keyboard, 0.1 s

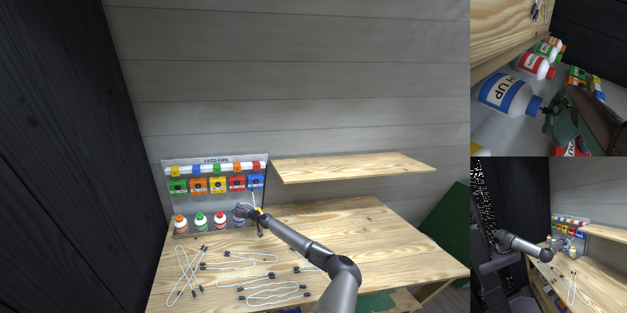R 26 763 730, -12 35 93, -99 1 -13, 0, tips 17 38 105, 18 60 107, 6 45 62, -10 43 56, -22 42 51. Base. Camera 931, 0 47 88, 100 0 0

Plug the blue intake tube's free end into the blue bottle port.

> a1 f1
